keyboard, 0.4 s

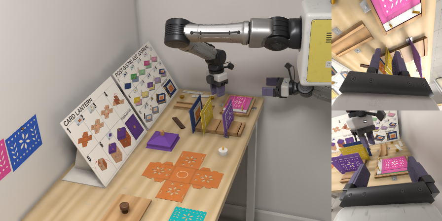R 404 986 2005, -93 6 36, 36 0 93, 94. L 178 996 1992, 5 100 -4, 55 -6 -84, 31. Base. Camera 1937, -3 47 88, 100 6 0

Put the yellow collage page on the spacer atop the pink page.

L> a16 r16 s6 k1 q17 l1
